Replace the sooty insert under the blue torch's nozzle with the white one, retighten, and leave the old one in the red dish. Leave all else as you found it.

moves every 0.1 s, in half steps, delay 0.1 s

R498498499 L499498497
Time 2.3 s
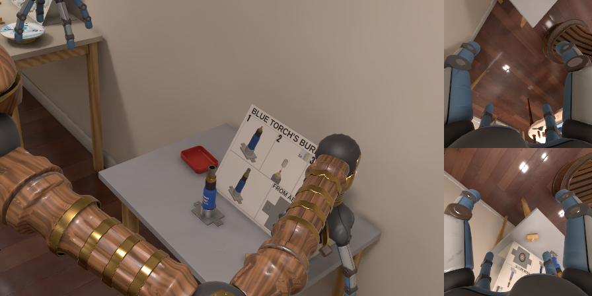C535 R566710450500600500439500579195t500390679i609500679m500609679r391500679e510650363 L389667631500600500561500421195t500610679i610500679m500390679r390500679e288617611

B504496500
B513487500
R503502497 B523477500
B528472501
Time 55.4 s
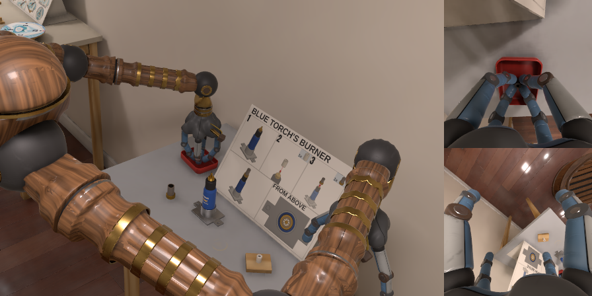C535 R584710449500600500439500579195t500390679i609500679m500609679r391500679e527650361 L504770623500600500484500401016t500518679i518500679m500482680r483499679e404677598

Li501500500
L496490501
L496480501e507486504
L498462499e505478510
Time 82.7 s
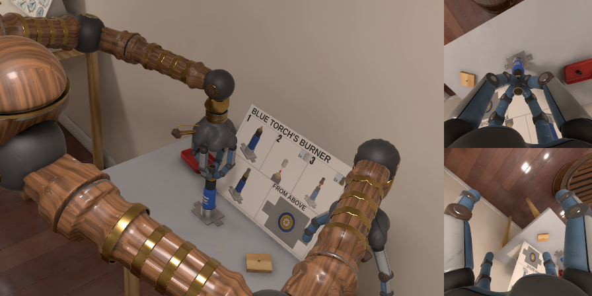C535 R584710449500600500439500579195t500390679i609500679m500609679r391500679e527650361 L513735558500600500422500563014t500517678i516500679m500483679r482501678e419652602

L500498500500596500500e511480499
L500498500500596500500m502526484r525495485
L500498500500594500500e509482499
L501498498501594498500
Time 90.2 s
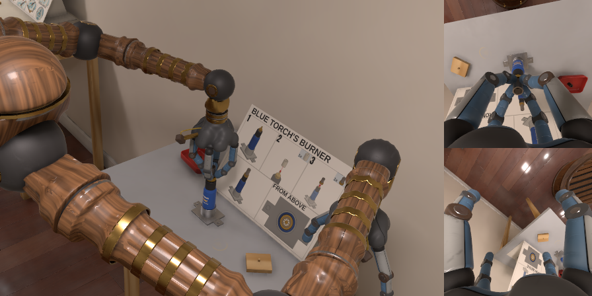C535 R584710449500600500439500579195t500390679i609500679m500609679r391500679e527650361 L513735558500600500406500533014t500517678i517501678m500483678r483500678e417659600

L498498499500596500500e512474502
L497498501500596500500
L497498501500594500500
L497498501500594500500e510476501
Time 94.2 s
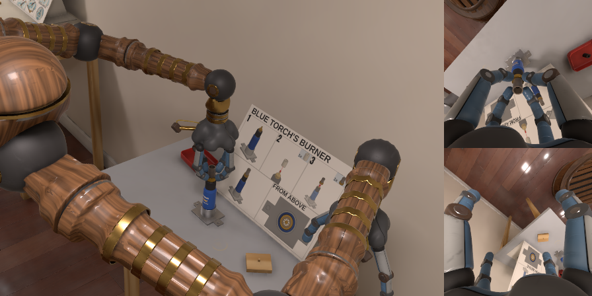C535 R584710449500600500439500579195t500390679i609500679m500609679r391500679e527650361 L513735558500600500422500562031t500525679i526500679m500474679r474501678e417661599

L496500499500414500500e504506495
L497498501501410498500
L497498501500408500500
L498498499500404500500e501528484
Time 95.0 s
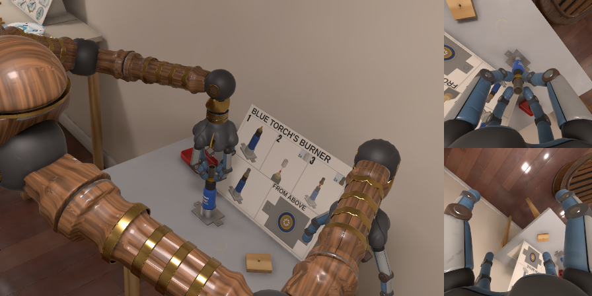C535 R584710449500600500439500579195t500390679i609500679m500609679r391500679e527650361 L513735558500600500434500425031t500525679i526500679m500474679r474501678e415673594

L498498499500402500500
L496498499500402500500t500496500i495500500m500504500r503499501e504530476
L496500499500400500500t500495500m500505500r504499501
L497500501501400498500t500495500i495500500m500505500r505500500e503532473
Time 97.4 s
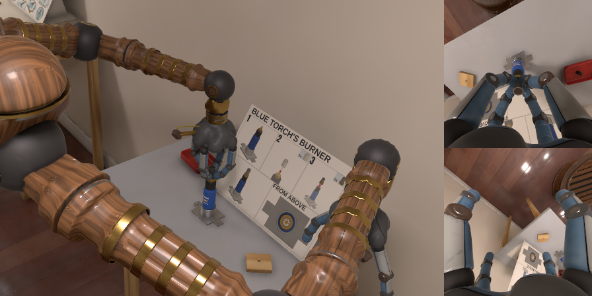C535 R584710449500600500439500579195t500390679i609500679m500609679r391500679e527650361 L513736558500600500416500555014t500517678i517500678m500483678r482501678e417659600

L499498502500594500500e509474503
L500498500500594500500
L500498500500594500500
L498498499498596499500e508478503
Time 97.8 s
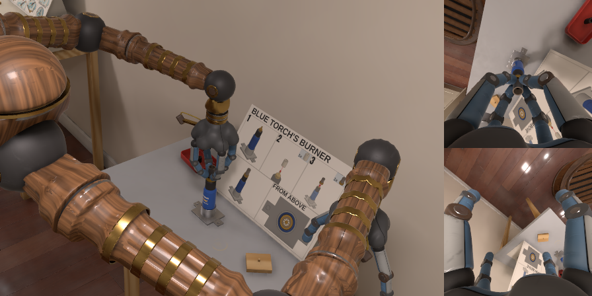C535 R584710449500600500439500579195t500390679i609500679m500609679r391500679e527650361 L513736558500600501483499598014t500517678i517500678m501483678r483500678e419653601

L498498499499596497500
L498498499501594498500
L498498499500594500500e511480498
L498498499500596500500
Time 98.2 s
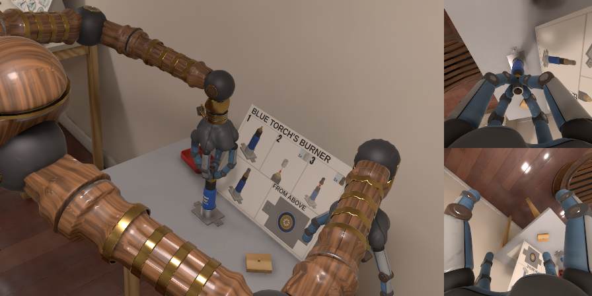C535 R584710449500600500439500579195t500390679i609500679m500609679r391500679e527650361 L513736558500600500552500585014t500517678i517500678m500483678r482500678e420648602

L498498499500596500500
L498498499500594500500e509480499
L498498499499594497500i476503485m502524485r523497486e513466500
L498498499499596497500t500492496i488502494m501512494r511498494e515460499
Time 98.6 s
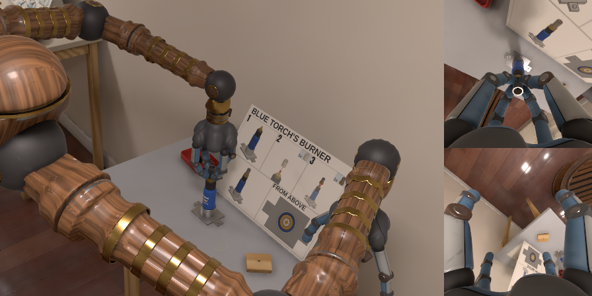C535 R584710449500600500439500579195t500390679i609500679m500609679r391500679e527650361 L513736558500600500593500537015t500517678i517500678m501482678r482500678e421644602

L498498499500596500500t500501500i499500500m500501500r500501500e518454496
L497498501500580500500i501500500m500499500r499500500e516464495
L497498501500542500500t500502499i501500499m500499499r499500499
Li502501499m501499499r499499499
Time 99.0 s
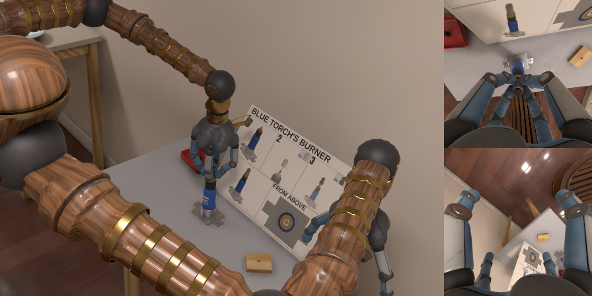C535 R584710449500600500439500579195t500390679i609500679m500609679r391500679e527650361 L513735558500600500595500470018t500518679i518499679m500481679r480501679e423635603

Lt500503500i503501499m501498499r497499499
Lt500506501i506501500m501494500r494499500
Lm500495500r495500501
Li504500501
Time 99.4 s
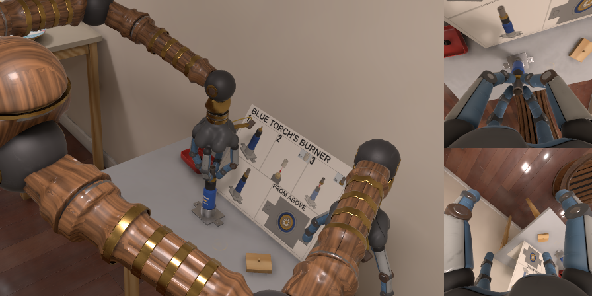C535 R584710449500600500439500579195t500390679i609500679m500609679r391500679e527650361 L513736558500600500594500465025t500522678i522500678m501478678r478500678e423634603

L496498499500486500500t500504500i505500500m499496500r496500500
L496498499500450500500t500504500i504500500r496500500
L497500501500418500500e501514496
L497500501500406500500e495540496
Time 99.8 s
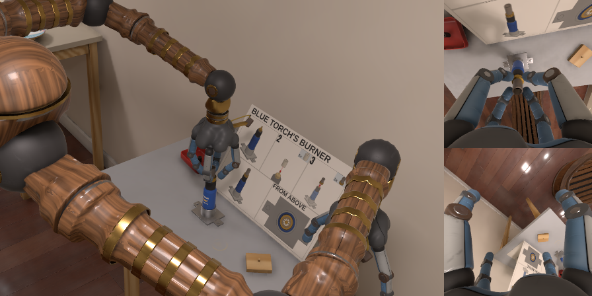C535 R584710448500600500439500579195t500390679i609500679m500609679r391500679e527650361 L513735558500600500598500482035t500528679i528500678m500472678r473500678e423635603

L496500501501406498500
L496502501501406498500m500499500
L497500501500406500500
L496502499500406500500e502520494
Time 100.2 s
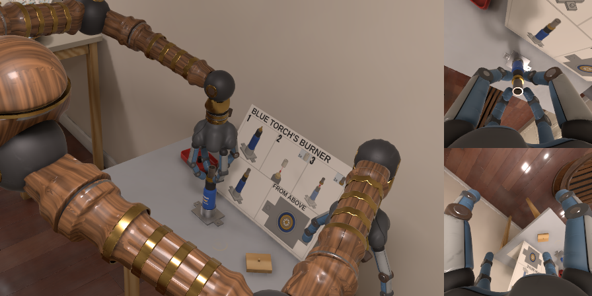C535 R584710449500600500439500579195t500390679i609500679m500609679r391500679e527650361 L513736558500600500581500559038t500529679i529500679m500471679r471500679e421644603

L498502499500408500500
L498500499500408500500
L496500499500406500500e500520494
L496500501500406500500
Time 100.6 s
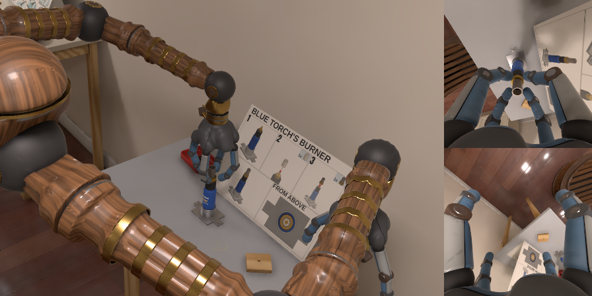C535 R584710449500600500439500579195t500390679i609500679m500609679r391500679e527650361 L513736558500600500523500597038t500529679i529500679m500471679r471500679e420648602

L496502501500408500500e500520494
L498502499500408500500
L498500499500406500500e503520492
L496502499500406500500
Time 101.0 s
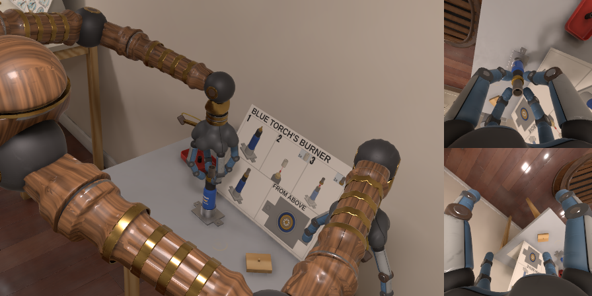C535 R584710449500600500439500579195t500390679i609500679m500609679r391500679e527650361 L513737558500600500461500592038t500529679i529500679m500471679r471500679e419651602

L497500501501406498500
L497500501501404498500e499524491
L496502501500404500500
L496500501500402500500e501526490
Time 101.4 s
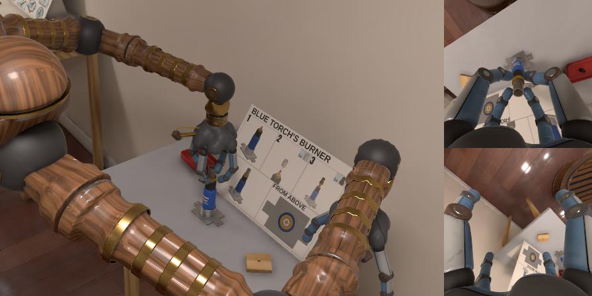C535 R584710449500600500439500579195t500390679i609500679m500609679r391500679e527650361 L513737558500600500410500543038t500529679i529500679m500471679r471500679e418656601

L496502501500402500500
L497500501500402500500e500528487
L498502499500402500500
L498500499501406498500e501518490
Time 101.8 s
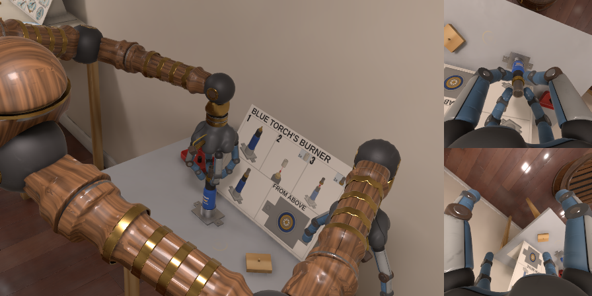C535 R584710449500600500439500579195t500390679i609500679m500609679r391500679e527650361 L513738558500600500405500470038t500529679i529500679m500471679r471500679e417663599

L496502499501412498500e502508494
L497500501500412500500
L496502501498408499500e500526487
L496502499500404500500
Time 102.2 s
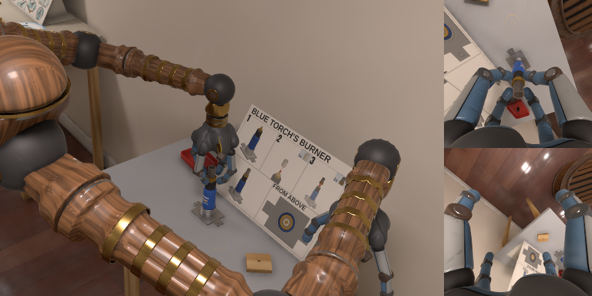C535 R584710449500600500439500579195t500390679i609500679m500609679r391500679e527650361 L513738558500600500447500415038t500529679i529500679m500471679r471500679e416667597

L497498501500404500500
L496500499501404498500t500499500e500532481
L496500499501432498500t500496500i496500500m500504500r504500500
L497500501500472500500t500496500
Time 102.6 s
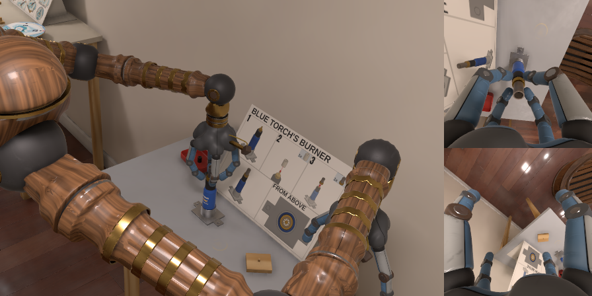C535 R584710449500600500439500579195t500390679i609500679m500609679r391500679e527650361 L513739558500600500524500403038t500528679i529500679m500471679r471500679e414675594

Lt500496500i496500500m500504500r505500500
Lt500496500i495500500m500505500r505500500
L496498499t500496500r505500500
Lt500501500i495500500m500505500r500501500
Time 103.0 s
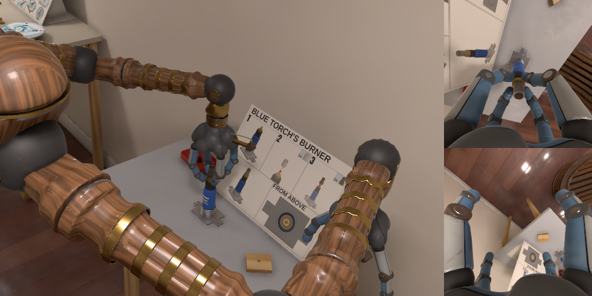C535 R584710449500600500439500579195t500390679i609500679m500609679r391500679e527650361 L513739558500600500530500404029t500524679i524500679m500475679r476500679e415675593

Lt500501500i495500500m500502500r499500500
Lt500493497i492500496m500509496r510500496
Lt500485493i482499489m500519489r521500489
Lt500481490i474499483m500526484r528500484
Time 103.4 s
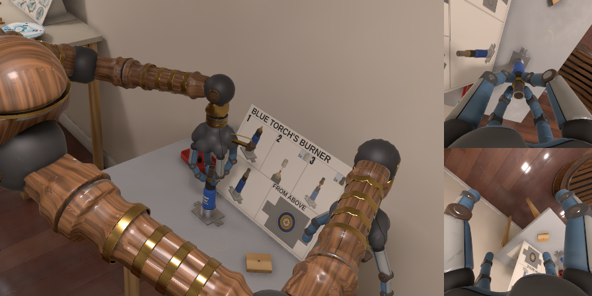C535 R584710449500600500439500579195t500390679i609500679m500609679r391500679e527650361 L513739558500600500529500404025t500523679i521501679m500478679r477500679e415675593

hold
L497498501501528498500
L497498501501568498500e509474511
L496498501500588500500t500481489i473501483m501528482r529500482
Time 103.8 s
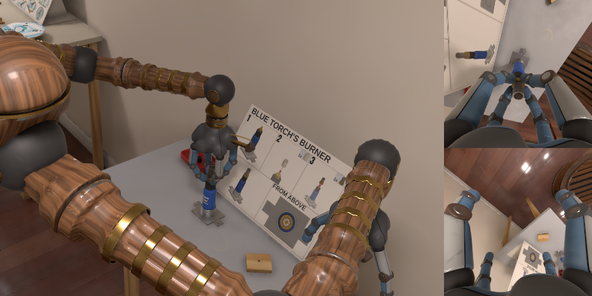C535 R584710449500600500439500579195t500390679i609500679m500609679r391500679e527650361 L513739558500600500514500401022t500521678i520500678m499479678r478500679e415673595

L497498501500592500500t500479487i470501480m501531479r532500479e513464513
L497498501500594500500t500476485i467501476m502534476r535499476
L497498501500594500500r536499475
L497498501500594500500e510470508
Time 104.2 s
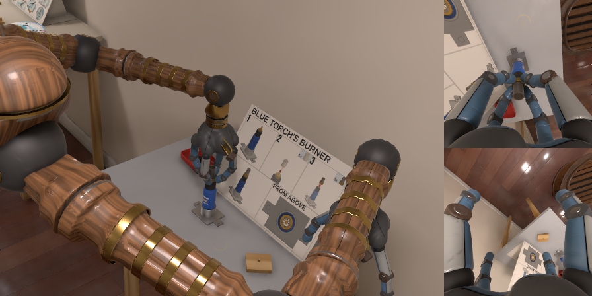C535 R584710449500600500439500579195t500390679i609500679m500609679r391500679e527650361 L513739558500600500446500416021t500520678i519500678m499479678r479500678e416666597

L497496501500594500500
L497496501501592498500e510470508
L497496501501592498500
L497498501500594500500e511472504
